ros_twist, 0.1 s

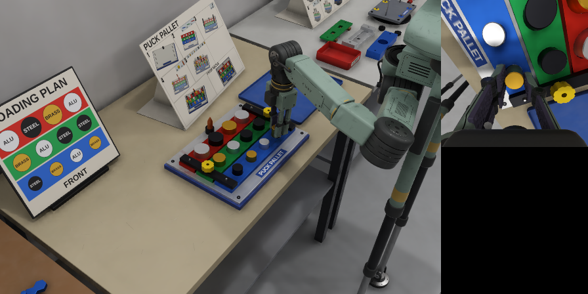R 483 239 66, 0 0 -100, 92 -39 0, 29. Base. Camera -58 1260 985, 45 -61 -66, -80 -60 1

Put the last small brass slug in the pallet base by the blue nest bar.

twist: {linear: {x: 0.001, y: 0.004, z: -0.024}, angular: {x: 0.00, y: 0.00, z: 0.00}}
gripper: {position: 0.019}
cmd_vel: {linear: {x: 0.000, y: 0.000}, angular: {z: 0.00}}
